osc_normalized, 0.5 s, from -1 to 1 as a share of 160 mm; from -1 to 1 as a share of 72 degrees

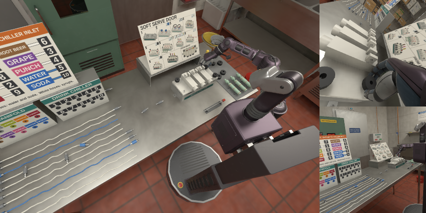R 562 -142 925, 0 0 -100, 18 98 0, 28, tips 10 20 105, 20 61 106, 5 61 105, -9 34 55, -18 33 50. Base. Camera -108 435 1703, 48 -18 -86, -29 -96 4

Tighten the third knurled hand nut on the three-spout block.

[-0.003, 0.001, 0.003, 0.004, 0.003, 0.047, 0.81, 0.020, 0.175, -0.079, -0.014, -0.080, -0.034, -0.001, -0.066, -0.035, 0.000, 0.000, -0.018, 0.003, 0.000, -0.008, 0.000, 0.000, 0.000]
